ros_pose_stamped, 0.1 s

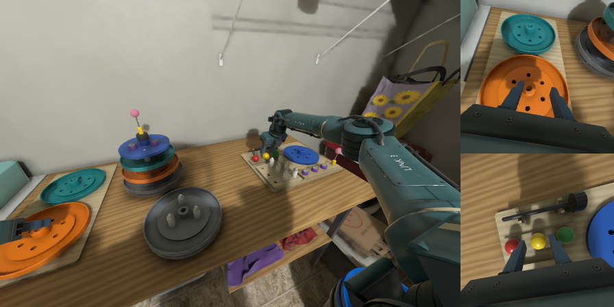R 655 -445 61, 34 1 -94, 0 -100 -1, 46. L 539 375 79, 69 -14 -71, -20 -98 0, 52. Base. Camera 112 -33 463, 78 -31 -54, -37 -93 0
right_pose: {position: {x: 0.6551, y: -0.4450, z: 0.0607}, orientation: {x: -0.985, y: 0.000, z: -0.175, w: 0.004}}
right_gripper: {position: 0.0457}
left_pose: {position: {x: 0.5388, y: 0.3748, z: 0.0788}, orientation: {x: 0.919, y: -0.092, z: 0.382, w: 0.040}}
left_gripper: {position: 0.0523}
base: {forward: 0.0000, left: 0.0000, turn_left: 0.000}

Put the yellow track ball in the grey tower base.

right_pose: {position: {x: 0.6550, y: -0.4457, z: 0.0434}, orientation: {x: -0.984, y: 0.000, z: -0.176, w: 0.004}}
left_pose: {position: {x: 0.5387, y: 0.3749, z: 0.0788}, orientation: {x: 0.919, y: -0.092, z: 0.382, w: 0.040}}
